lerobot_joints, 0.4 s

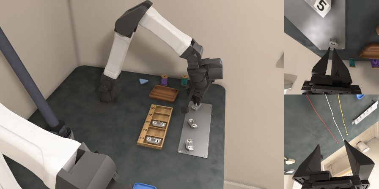R joints -7 -6 113 55 84 24, 346 -302 114, 33 6 -94, 48 85 22, 75. L joints 1 19 105 44 118 64, 437 335 28, 21 46 -86, -91 41 0, 12. Camera 440 -548 691, -21 78 -59, 97 26 0
{"right_j1.pos": -7.3, "right_j2.pos": -6.2, "right_j3.pos": 112.5, "right_j4.pos": 54.8, "right_j5.pos": 84.4, "right_j6.pos": 24.5, "right_grip.pos": 100, "left_j1.pos": 1.4, "left_j2.pos": 18.6, "left_j3.pos": 104.9, "left_j4.pos": 43.8, "left_j5.pos": 117.6, "left_j6.pos": 64.2, "left_grip.pos": 16}

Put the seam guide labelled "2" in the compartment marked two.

{"right_j1.pos": -7.3, "right_j2.pos": -6.2, "right_j3.pos": 112.5, "right_j4.pos": 54.8, "right_j5.pos": 84.4, "right_j6.pos": 24.5, "right_grip.pos": 100, "left_j1.pos": 1.4, "left_j2.pos": 18.7, "left_j3.pos": 104.8, "left_j4.pos": 44.4, "left_j5.pos": 117.8, "left_j6.pos": 63.9, "left_grip.pos": 0}
